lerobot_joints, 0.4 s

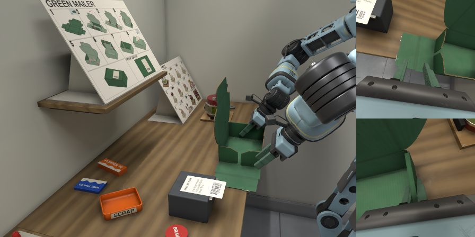R joints 64 33 -105 102 12 -67 98, 437 -140 778, 60 -1 -80, -1 -100 0, 9. L joints 79 41 -125 125 6 -71 115, 358 174 832, 61 -7 -79, -4 -100 6, 40. Torso joints 514. Base. Camera 363 966 1286, 29 -88 -38, -95 -31 -2
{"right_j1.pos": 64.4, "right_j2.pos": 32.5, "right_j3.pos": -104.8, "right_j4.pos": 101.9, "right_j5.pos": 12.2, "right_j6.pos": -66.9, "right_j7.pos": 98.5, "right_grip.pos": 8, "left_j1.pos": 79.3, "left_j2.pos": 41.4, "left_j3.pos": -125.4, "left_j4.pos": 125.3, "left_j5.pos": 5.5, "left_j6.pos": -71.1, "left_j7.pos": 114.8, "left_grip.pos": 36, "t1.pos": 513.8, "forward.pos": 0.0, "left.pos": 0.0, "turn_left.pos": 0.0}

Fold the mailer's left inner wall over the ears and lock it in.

{"right_j1.pos": 64.2, "right_j2.pos": 32.4, "right_j3.pos": -104.9, "right_j4.pos": 101.6, "right_j5.pos": 12.0, "right_j6.pos": -66.7, "right_j7.pos": 98.6, "right_grip.pos": 0, "left_j1.pos": 66.3, "left_j2.pos": 49.2, "left_j3.pos": -124.2, "left_j4.pos": 121.9, "left_j5.pos": -14.6, "left_j6.pos": -72.7, "left_j7.pos": 115.9, "left_grip.pos": 36, "t1.pos": 513.5, "forward.pos": 0.1, "left.pos": 0.1, "turn_left.pos": 0.0}
